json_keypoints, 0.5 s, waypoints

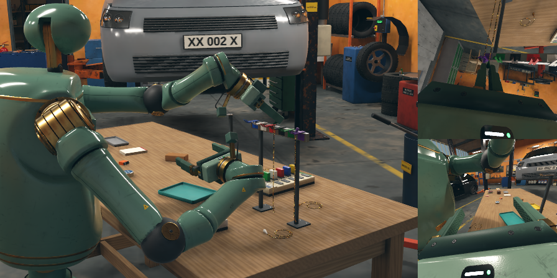R 415 -70 227, -29 95 10, 95 27 17, 110. L 624 -128 320, 73 -22 -65, 28 96 -1, 7. Base. Camera -12 -1381 595, 32 92 -23, 94 -33 -2
{"right": {"points": [449.5, -184.5, 215.9, 353.2, -87.8, 216.4, 476.4, -52.7, 238.5]}, "left": {"points": [536.3, -101.5, 398.0, 627.7, -114.5, 320.1, 620.2, -140.8, 320.5]}, "base": [0.0, 0.0, 0.000]}

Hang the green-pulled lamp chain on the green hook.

{"right": {"points": [449.4, -184.5, 216.6, 353.1, -87.7, 217.2, 476.3, -52.6, 239.3]}, "left": {"points": [555.9, -87.4, 384.0, 652.3, -105.9, 314.2, 646.7, -125.1, 314.4]}, "base": [0.1, -0.2, 0.001]}
